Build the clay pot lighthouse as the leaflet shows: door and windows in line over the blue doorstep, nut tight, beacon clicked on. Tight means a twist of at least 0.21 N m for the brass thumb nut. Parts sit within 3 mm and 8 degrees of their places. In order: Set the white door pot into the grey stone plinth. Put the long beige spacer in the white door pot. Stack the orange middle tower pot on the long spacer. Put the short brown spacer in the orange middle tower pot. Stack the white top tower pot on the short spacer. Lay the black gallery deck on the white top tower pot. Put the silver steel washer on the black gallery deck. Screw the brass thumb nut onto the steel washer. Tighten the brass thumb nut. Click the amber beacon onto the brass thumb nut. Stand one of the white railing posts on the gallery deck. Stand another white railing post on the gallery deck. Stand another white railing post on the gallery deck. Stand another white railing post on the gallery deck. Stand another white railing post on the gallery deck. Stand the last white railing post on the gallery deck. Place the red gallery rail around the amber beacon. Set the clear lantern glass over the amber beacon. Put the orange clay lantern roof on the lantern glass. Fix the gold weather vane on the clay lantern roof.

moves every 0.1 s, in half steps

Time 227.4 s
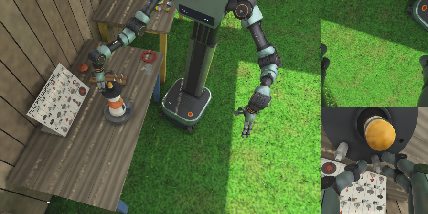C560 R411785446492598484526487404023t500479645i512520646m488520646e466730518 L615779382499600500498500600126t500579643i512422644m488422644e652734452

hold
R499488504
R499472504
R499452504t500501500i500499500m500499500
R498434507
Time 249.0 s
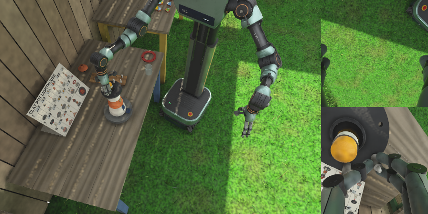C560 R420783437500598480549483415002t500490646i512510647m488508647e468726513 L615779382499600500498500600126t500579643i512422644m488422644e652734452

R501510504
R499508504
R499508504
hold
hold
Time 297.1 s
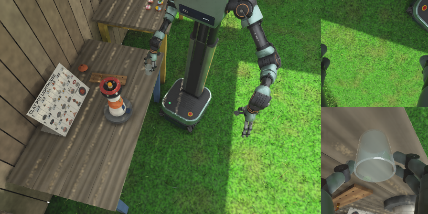C560 R480848539474594478564500423055t500463646i512535647m488535647e531752610 L615779383499600500498500600126t500579643i512422644m488422644e652734452

Rt500507498i500496499m500496499
Rt500513498i500494499m500494499
Rt500513498i500492499m500493499
R501496502i500491499m500491499
R501484502t500512498
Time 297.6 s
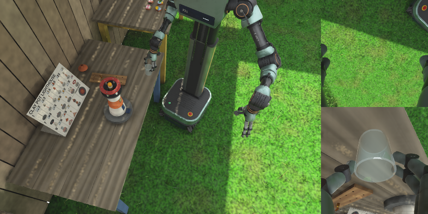C560 R480848539474594478564500423053t500465645i512535647m488535647e531752610 L615779383499600500498500600126t500579643i512422644m488422644e652734452

R499470503i500490498
R499470503m500491498
R501476502
R501486502
hold
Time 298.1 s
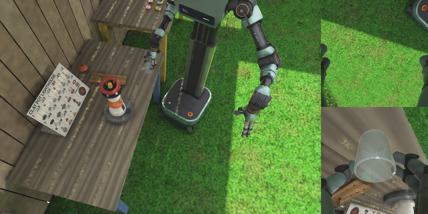C560 R480842539474594478564500423052t500465645i512534647m488534647e532750612 L615779383499600500498500600126t500579643i512422644m488422644e652734452

hold
hold
R490490489500502500500
R479476476500506500500
R467456461500508500500
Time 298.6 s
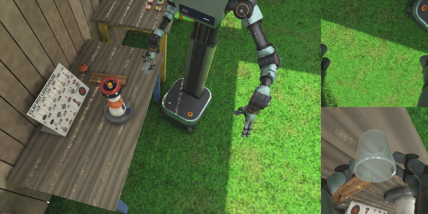C560 R477838536473594479562500421052t500465645i512534647m488534647e530752611 L615779383499600500498500600126t500579643i512422644m488422644e652734452

R463438451499508503500
R467420450497504503500
R477410455494500506500
R485406459493496509500
R487402458493494509500
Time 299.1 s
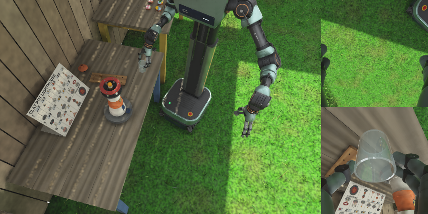C560 R469815522468591475561500421052t500465645i512534647m488534646e528755606 L615779383499600500498500600126t500579643i512422644m488422644e652734452

R484404457494494508500
R481408454494494506500
R477410447494494506500
R473414444495496504500
R470418441497498503500
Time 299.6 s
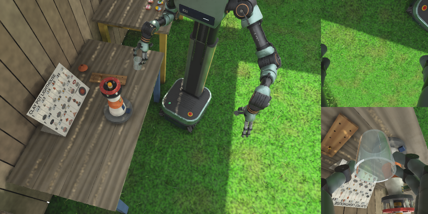C560 R463791508464588469565499424052t500465645i512534647m488534646e525761593 L615779383499600500498500600126t500579643i512422644m488422644e652734452

R465424438
R462428435
R458430430
R455434427499502498500
R453436428501504497500
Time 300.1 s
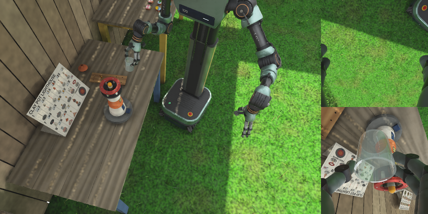C560 R452773489464588469564499423052t500465645i512534647m488534646e510767565 L615779382499600500498500600126t500579643i512422644m488422644e652734452

R450438426501504497500
R450442425501506497500
R449446423503506497500
R449450423502506495500
R446452422502506495500
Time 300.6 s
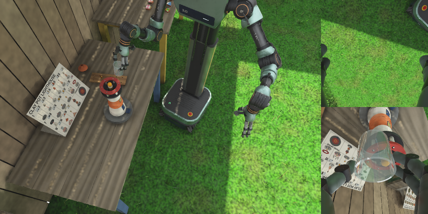C560 R439760469466590473560499420052t500465645i512534647m488534646e492758537 L615779382499600500498500600126t500579643i512422644m488422644e652734452

R446460422504508494500
R444472420506512492500
R444490422505512490500
R463530450504510492500
R481564477502508495500
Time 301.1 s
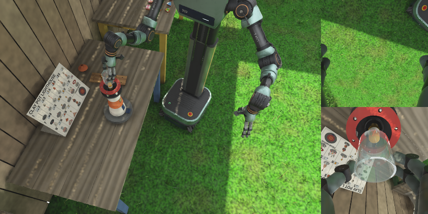C560 R425757450471594482553499415052t500465645i512534647m488534646e480741519 L615780382499600500498500600126t500579643i512422644m488422644e652734452

R496576499
R500564506
R502544506
R501528504
hold
